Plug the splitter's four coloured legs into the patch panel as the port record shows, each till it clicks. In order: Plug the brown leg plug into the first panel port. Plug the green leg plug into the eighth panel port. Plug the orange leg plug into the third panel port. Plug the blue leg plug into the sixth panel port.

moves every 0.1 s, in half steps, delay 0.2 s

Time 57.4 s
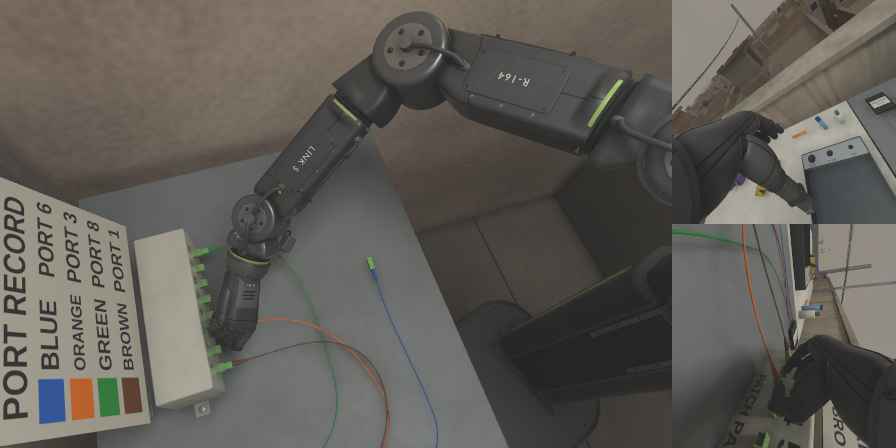C564 R462671286439575475530494405009t515524591i515554592m506537556r492534549l481534545e529598354 L550566182500600500578500562080t513510603i518411604m503410605r489410602l476412586e643522177

R550474520500538500500m500499504r500500502l500500501
R550478520500536500500
R544486520502530501500r500500502
R538488519502524501500r500500502l500500501
R535488515499522502500l500500501
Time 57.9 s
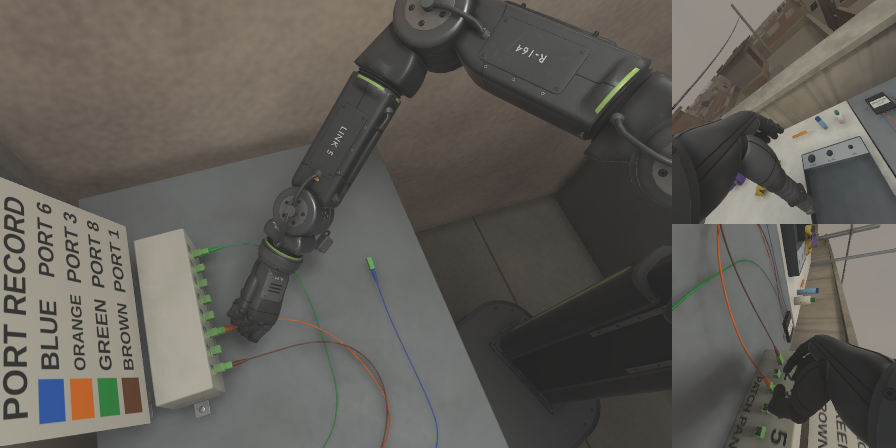C564 R470665290435575491507494400009t514524591i514555591m506536562r492534553l482533548e535590363 L550566182500600500578500562080t513510603i518411604m503410605r489410602l476412586e643522177

R544486520499528502500l500500501e501454504 Le498500499
R557486525499536502500l501500501e492440498
R571488529500542500500l501500501
R578490533500544500500
R580494540502546501500
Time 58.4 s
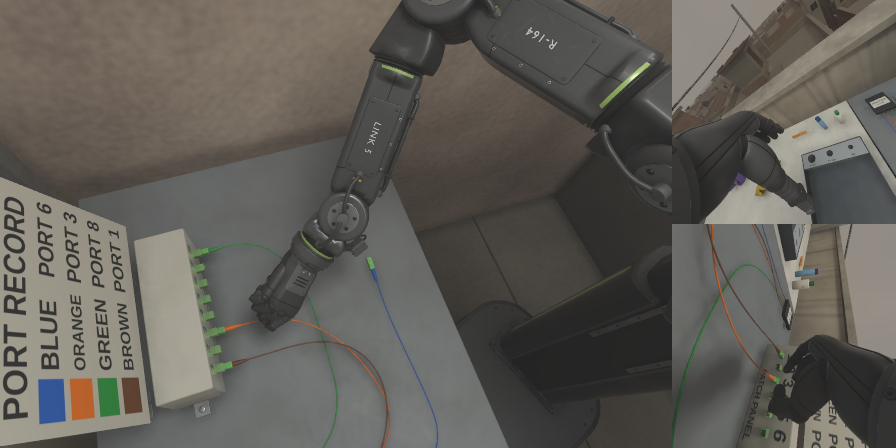C564 R479663295434574506486494401009t514524591i514555591m506536562r492534555l482533549e536581365 L550566182500600500578500562080t513510603i518411604m503410605r489410602l476412586e643522177

R579498542502548501500
R578504544502548501500
R576506543502548501500
R574510543502546501500
R571512540502546501500
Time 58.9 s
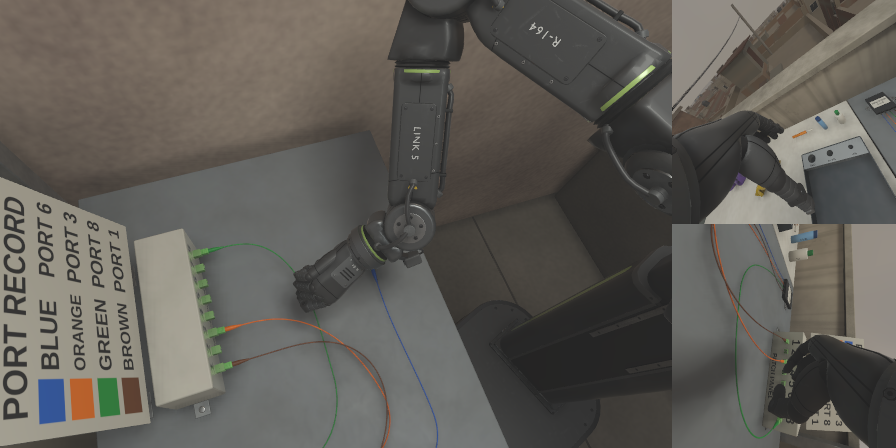C564 R495662304439574527454494412009t514524591i514555592m506536562r492534555l482533550e535575364 L550566182500600500578500562080t513510603i518411604m503410605r489410602l476412586e643522177

R559514532502538501500
R543512522503528499500
R529508515503520499500
R520506511502514501500
R520506504500512500500
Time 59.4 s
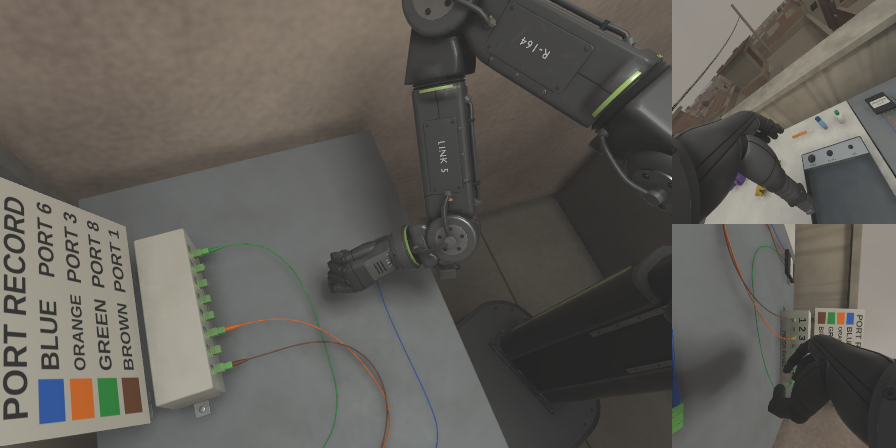C564 R508665311449574543431495428009t514524591i514555592m506536562r492534555l482533550e537583366 L550566182500600500578500562080t513510603i518411604m503410605r489410602l476412586e643522177

R525510489498508499500e525554514
R523510495498510499500e555570532
R522508517502520501500e616606556
R524508537503530503500e689648559
R530514543503538503500e734678529
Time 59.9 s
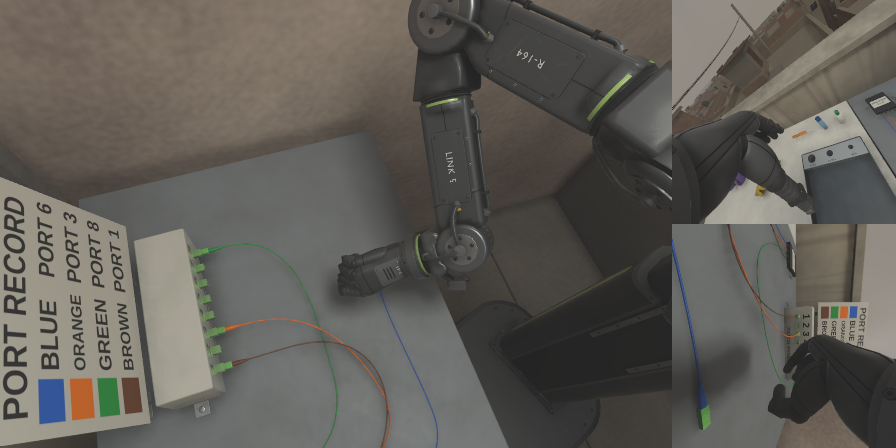C564 R512667310453575547426495433009t514524591i514555592m506536562r492534555l482533550e541592368 L550566181500600500578500562080t513510603i518411604m503410605r489410602l476412586e643522177

R536524537503542503500e738682478
R536532526503544503500e709662431
R531536514501542503500e665632406
R523536507502536501500e623600405
R518538504500526500500e589568419
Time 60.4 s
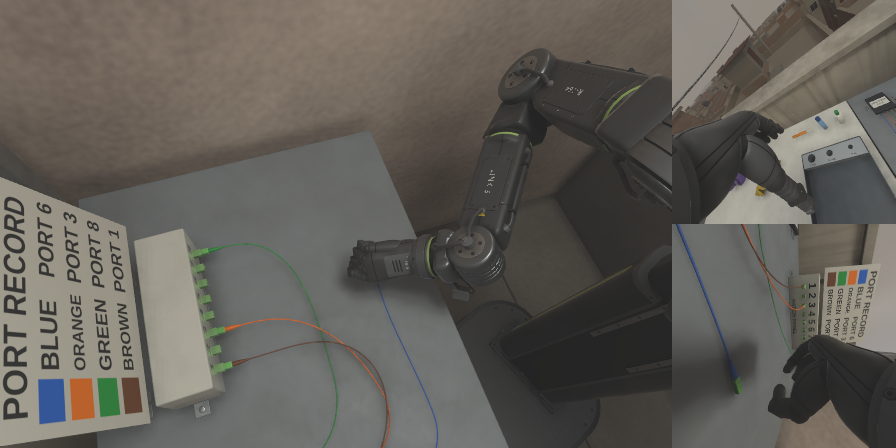C564 R519672318467573560410495457009t514524591i514555592m506536562r492534555l482533550e583625371 L551566182500600500578500562080t513510603i518411604m503410605r489410602l476412586e643522177

R511534504e561542440
R508524502499506502500
R504510501499502502500
hold
hold
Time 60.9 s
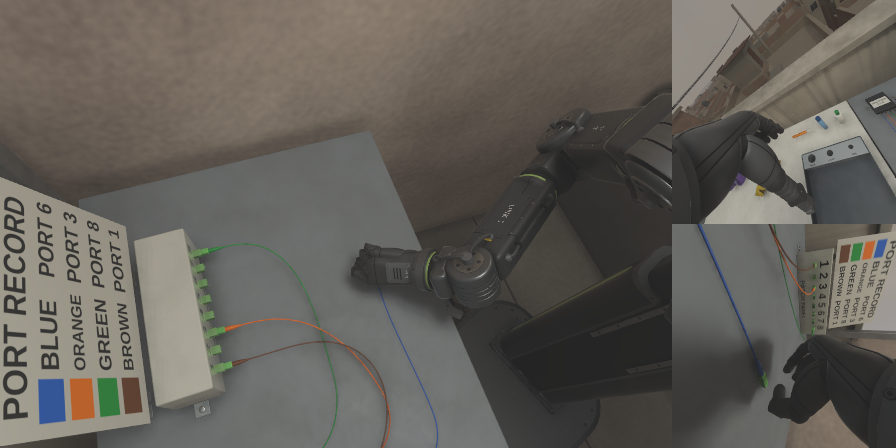C564 R522679319477573564405495471009t514524591i514555592m506536562r492534555l482533550e603639356 L550566181500600500578500562080t513510603i518411604m503410605r489410602l476412586e643522177

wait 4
R502500501
hold
hold
hold
R502508501500502500500e506506487
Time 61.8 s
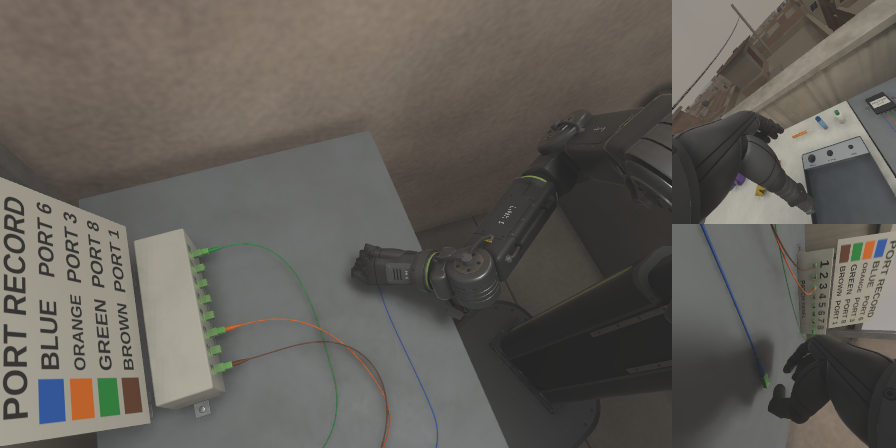C564 R522679319476573564405495471009t514524591i514555592m506536562r492534555l482533550e603640355 L550566181500600500578500562080t513510603i518411604m503410605r489410602l476412586e643522177

R503518499500504500500e514512477
R503526499e519516473
R503528499e521514473
R502526501e521512475
R502520501e517508478
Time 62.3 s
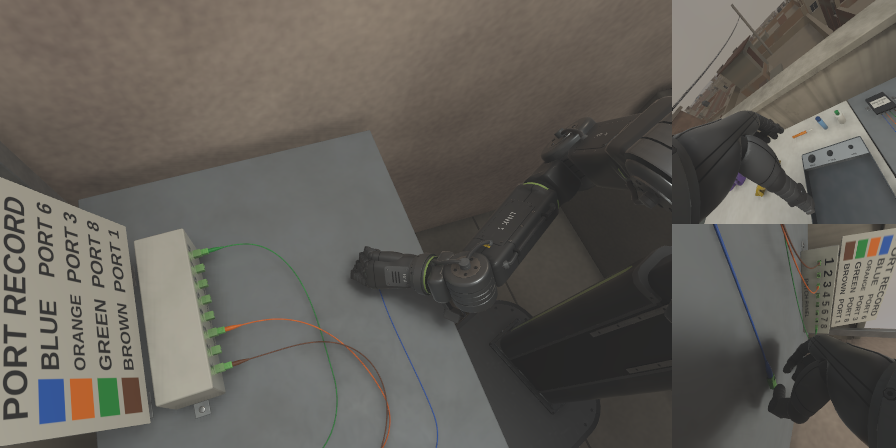C564 R522682319478573565404495472009t514524591i514555592m506536562r492534555l482533550e605641353 L550566181500600500578500563080t513510603i518411604m503410605r489410602l476412586e643522177

R502512501e511506485
hold
hold
Rt502500501
Rt503500501
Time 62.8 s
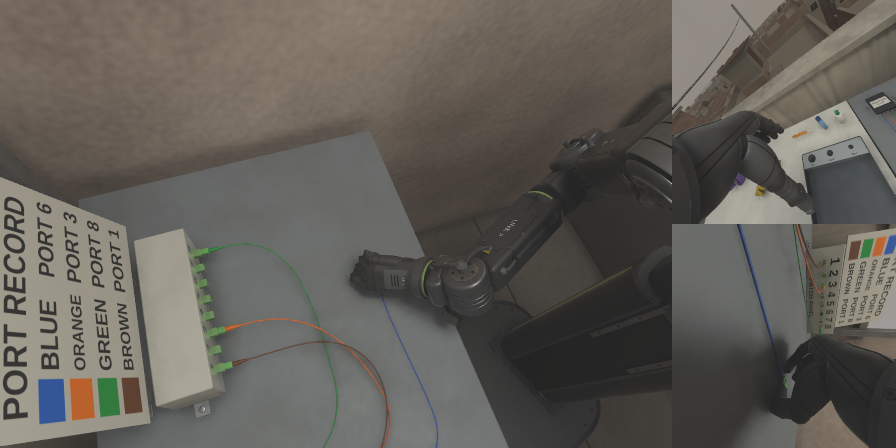C564 R522685319477573565404495472009t513524590i514555591m506536562r492534555l482533550e608643349 L551566181500600500578500562080t513510603i518411604m503410605r489410602l476412586e643522177

hold
Rt502504500i500495500
R503504499
Ri501495500
R503504499i500495500
Rt501502501i501495500
Ri501495500
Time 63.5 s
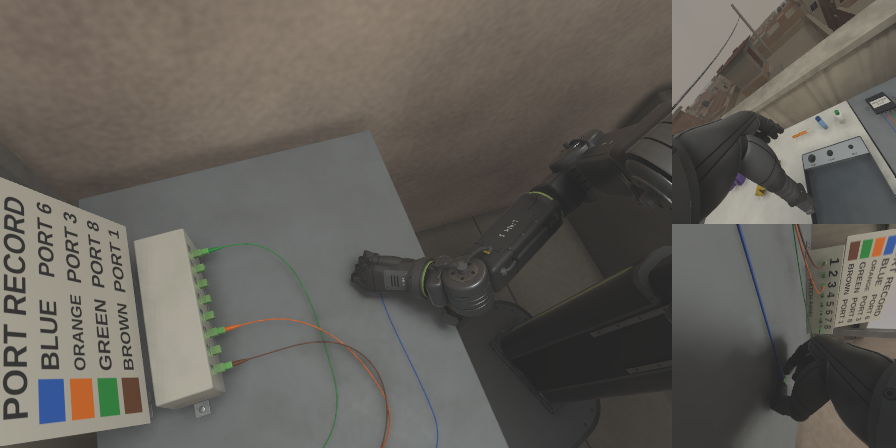C564 R522685319477573564404494472004t514527590i515552592m506536562r492534555l482533550e608643348 L550566181500600500578500562080t513510603i518411604m503410605r489410602l476412586e643522177

Rt501502501i501495500
Rt501503500i501495500
Rt501504500i501494500
Rt501501499i500497499
R501496503t501503498i501495497m500500498r500500498l500500499e506500496
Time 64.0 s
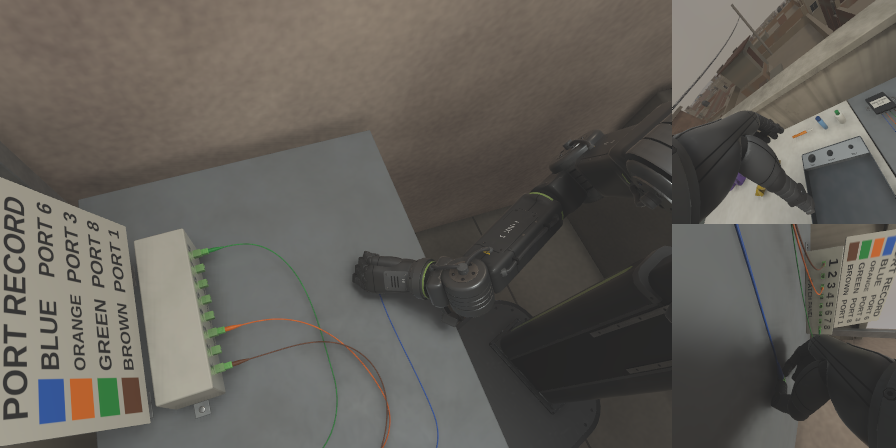C564 R522685318477573564404494472001t514529591i515549592m506536562r492534555l482533550e608643348 L551566181500600500578500562080t513510603i518411604m503410605r489410602l476412586e643522177

R497478503t501506496i501493495m500500497l500500498e513504487
R493462502500492500500r500500497e512498495
R487456500500478500500t501505498i501495498m500500497l500500498e502486521
R484458499500466500500t501503499i501496499m500500497r500500498l500500498e486470550
R475462498500458500500r500500498
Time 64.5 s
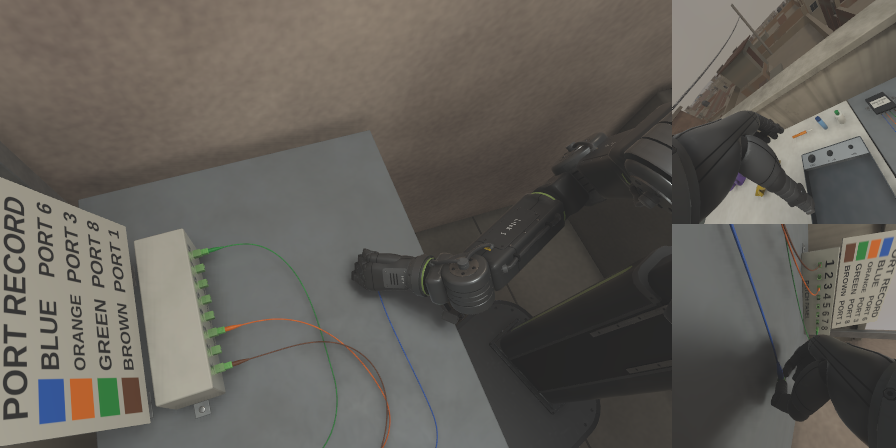C564 R521681318476573564405495470000t514530590i515548592m506537560r492534553l482533548e609643347 L550566181500600500578500562080t513510603i518411604m503410605r489410602l476412586e643522177

R469466498500454500500m500500498l500501498
R461470496500452500500r500501498
R456472494500452500500
R452476493500452500500
R449480494499454502500t500503499
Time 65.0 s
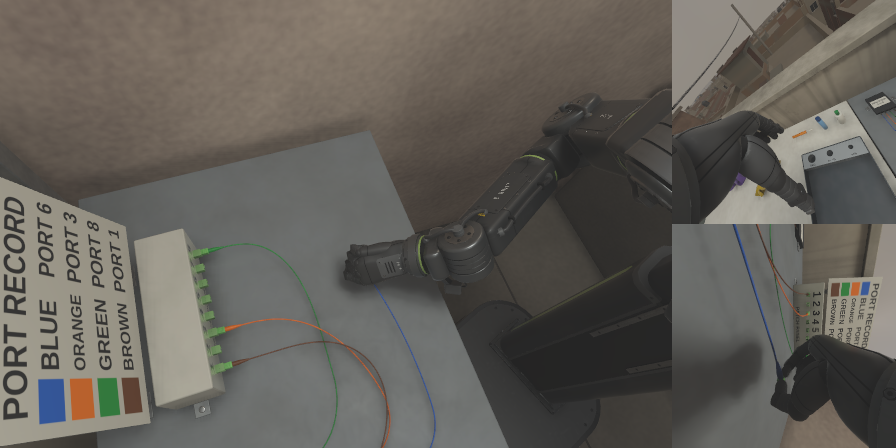C564 R514674317458573554419495442000t515529590i516547592m506537556r492534550l482534545e604635360 L550566181500600500578500562080t513510603i518411604m503410605r489410602l476412586e643522177

R446482493499454502500
R441484494500452500500
R437486492500452500500
R435488492498452499500
R433490491498454499500
